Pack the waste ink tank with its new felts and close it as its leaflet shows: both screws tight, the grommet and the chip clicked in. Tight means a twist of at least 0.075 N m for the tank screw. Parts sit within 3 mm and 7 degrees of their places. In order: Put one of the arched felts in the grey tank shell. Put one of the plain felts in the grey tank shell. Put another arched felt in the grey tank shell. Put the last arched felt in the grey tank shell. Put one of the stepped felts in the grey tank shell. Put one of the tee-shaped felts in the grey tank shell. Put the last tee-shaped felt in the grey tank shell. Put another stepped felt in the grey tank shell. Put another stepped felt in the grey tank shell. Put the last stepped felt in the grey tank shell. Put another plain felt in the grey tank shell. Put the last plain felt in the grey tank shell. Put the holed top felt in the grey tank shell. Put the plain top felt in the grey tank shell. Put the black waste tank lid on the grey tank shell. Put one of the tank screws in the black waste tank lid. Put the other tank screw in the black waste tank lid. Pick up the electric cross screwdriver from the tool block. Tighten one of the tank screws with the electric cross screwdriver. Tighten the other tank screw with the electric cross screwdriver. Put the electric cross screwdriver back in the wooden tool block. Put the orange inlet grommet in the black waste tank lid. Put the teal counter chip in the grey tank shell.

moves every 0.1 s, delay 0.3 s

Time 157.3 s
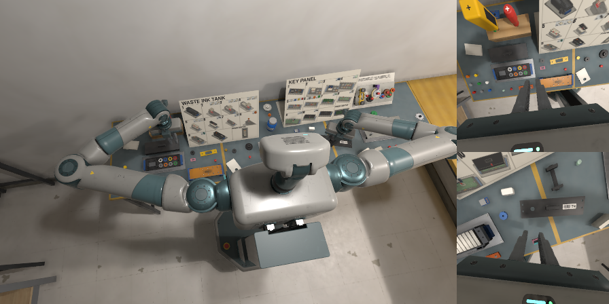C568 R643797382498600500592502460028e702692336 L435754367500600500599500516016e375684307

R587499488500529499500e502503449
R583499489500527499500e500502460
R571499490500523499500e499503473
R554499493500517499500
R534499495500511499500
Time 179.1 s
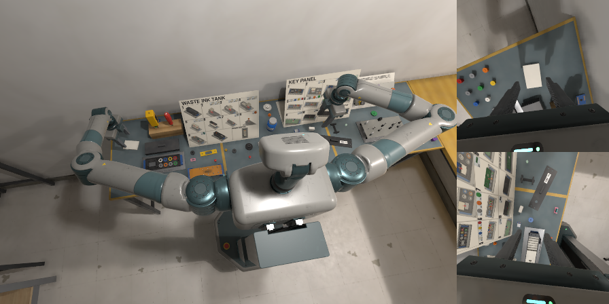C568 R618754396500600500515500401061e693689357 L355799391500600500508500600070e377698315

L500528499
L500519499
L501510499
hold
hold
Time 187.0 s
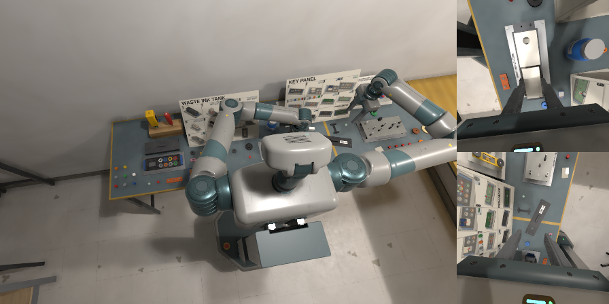C568 R656754402500600500515500401061e703688331 L588798387500600500485500599042e503721387

L499510499
L500507499
L500504500501500499500
L500501499501500495500
L500501499502500492500
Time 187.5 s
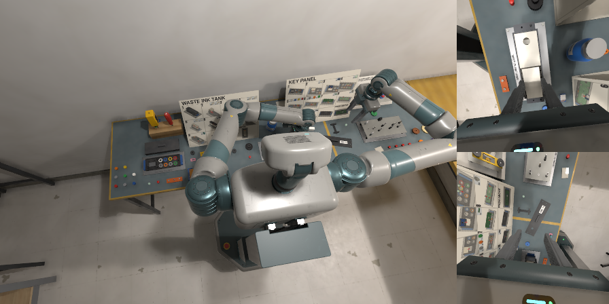C568 R656754402500600500515500401061e703688331 L588801386492600499485500599042e508721386

L500500499501500493500
hold
hold
hold
hold
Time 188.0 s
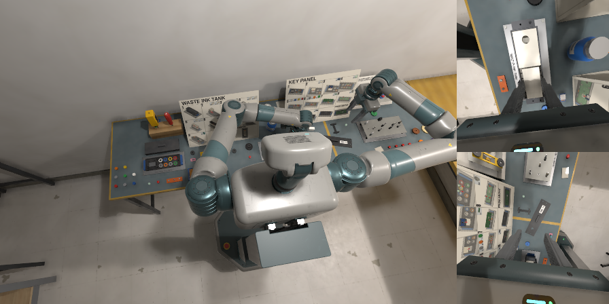C568 R656754402500600500515500401061e703688331 L588802387498600500485499599042e505722386

hold
R500506498500501500469 L500499499500500500518
R500515496500503500500
R502533494500507500500
R502549491500510500500
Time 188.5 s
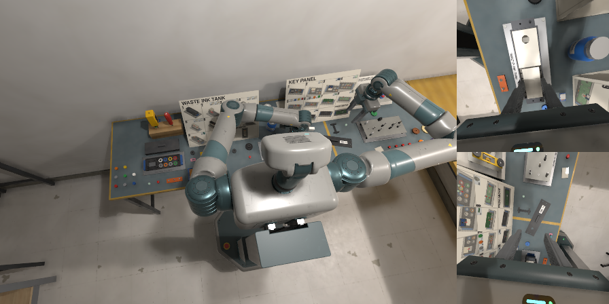C568 R656754402500600500515500401058e703688331 L588802387499600500485500599042e504722386

R503565489501513500500
R504574488501515500500 L498498499
R504575487501516500500 L499492499
R504569488501515500500 L497484498
R503554490501512500500 L489479497
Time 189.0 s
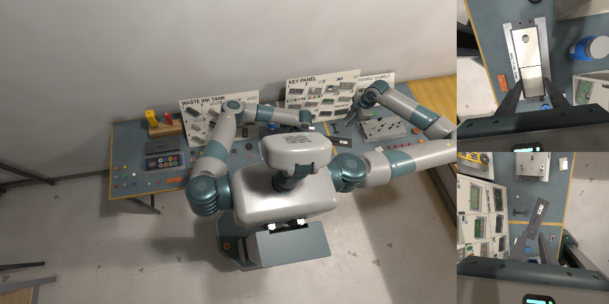C568 R657771400500600500504500400030e703689330 L588802387499600500485500599060e504722386

R502538493501508500500 L476478496
R500520495 L457478494
R499508497500502500500 L439478492
L425477490
R499499499 L418476489
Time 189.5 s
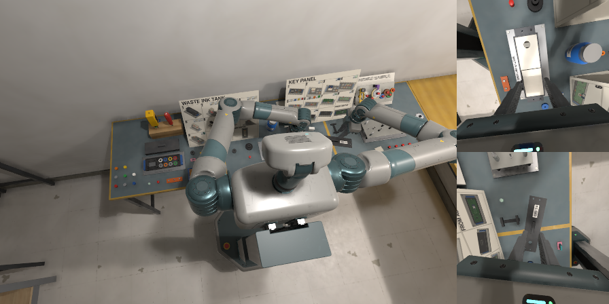C568 R659795396500600500486500401030e703692332 L584796386499600500485500599060e501720388

L416476488
L416475488
L416476488499500500500
L415476488
L414476488
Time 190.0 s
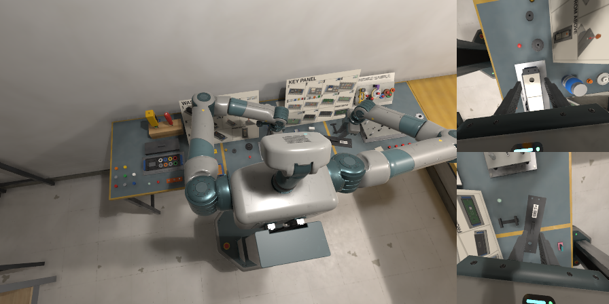C568 R659797396500600500485500401030e703693332 L555787383500600501485499599060e474714391

L414476488
L415476489
L415476488
L415476489e419474452
L415476488e420472444
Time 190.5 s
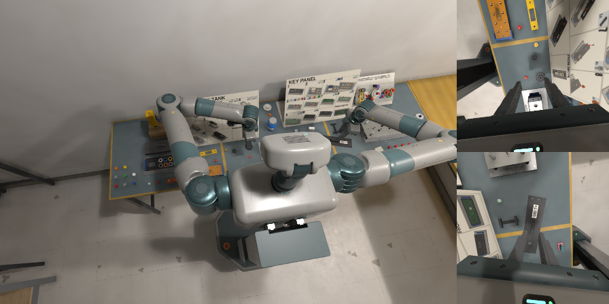C568 R659797396500600500485500401030e703693332 L521778378501600501485499599060e440707385

L415476488
L415476488
L415476488
L416476488
L416476488e447480413
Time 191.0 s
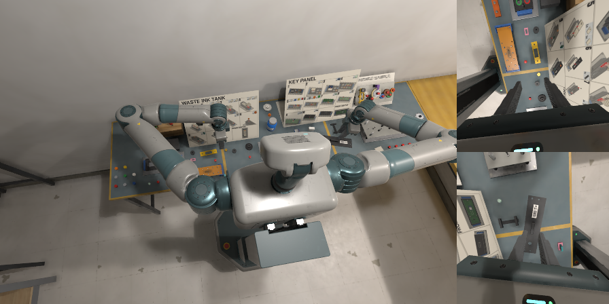C568 R659797396500600500485500401030e703693332 L488769374500600500485500599060e407697365

L417476489
L420477489
L427479490
L442484492
L459488494
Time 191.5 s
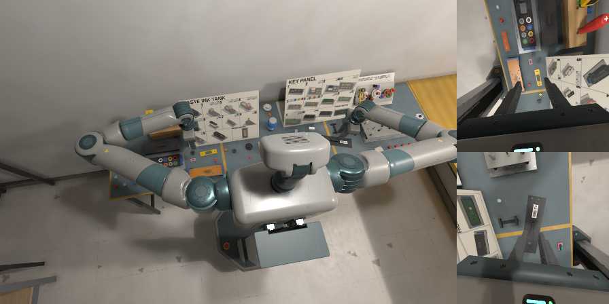C568 R659797396500600500485500401030e703693332 L455759370501600500485500599060e382689331

L477494496
hold
hold
hold
hold
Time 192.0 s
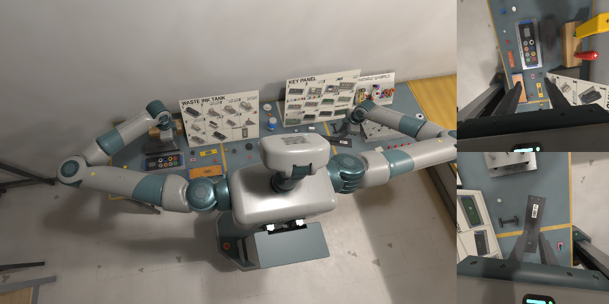C568 R659797396500600500485500401030e703693333 L435754367500600500485500599060e375687307

hold
L500499499
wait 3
R500505499
R500513500500501500500
R500526500
R499537500
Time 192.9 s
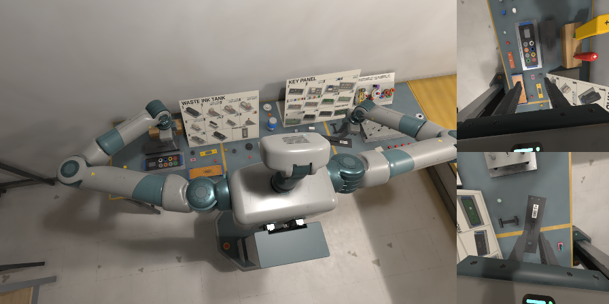C568 R659797396500600500485500401030e703693333 L435754367500600500485500599060e375687307

R500540499e494512519
R500536499e494509518
R500526500
R500518499
R500510498
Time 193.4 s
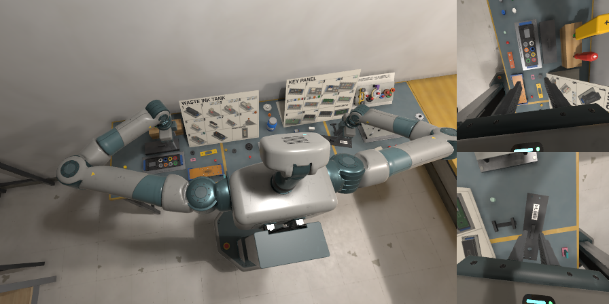C568 R658809396500600499484499401030e701696337 L435754367500600500485500599060e375687307

R500505498
hold
R500500499501500500470
hold
hold
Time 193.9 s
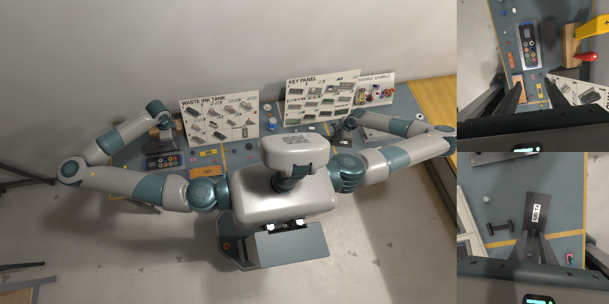C568 R659815396500600500484500401030e700698340 L435754367500600500485500599060e375687307

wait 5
R500499500
hold
hold
R500492500
R500484500
R499467500
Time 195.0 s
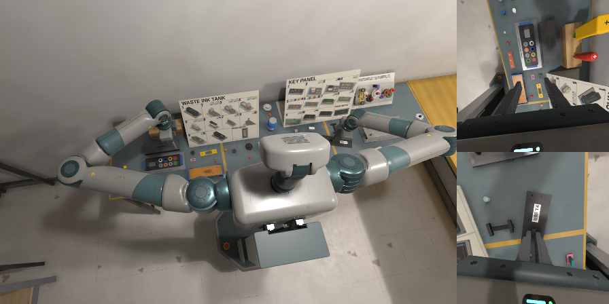C568 R659815396500600500484500401011e700698340 L435754367500600500485500599060e375687307

R496455502500499500500
R485449511500498500500
R472452522499496500500
R460462532499494500500
R456473536499493499500 L500500500
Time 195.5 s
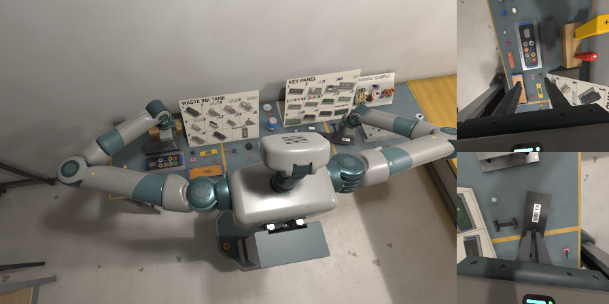C568 R658805397500600501485501401011e701695337 L435754367500600500485500599060e375687307

R462483531500494500500
R472489523500496500500
R484493512
R493496504501499500500
hold
